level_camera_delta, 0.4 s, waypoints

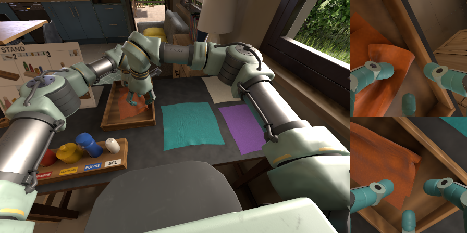R -153 374 432, -22 95 21, 28 27 -92, 41, tips 0 -29 147, 25 14 146, -25 14 146. L -240 423 644, -10 84 53, -16 -54 82, 41, tips 0 29 147, 25 -14 147, -25 -14 146. Base. Head -10 48. Camera 471, 0 75 66, 100 0 0

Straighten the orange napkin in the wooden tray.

R508498492505491504501t500500500i500500500m500500500 L500516500500500500499t500500500i500500500m500500500 B500500500 E500500
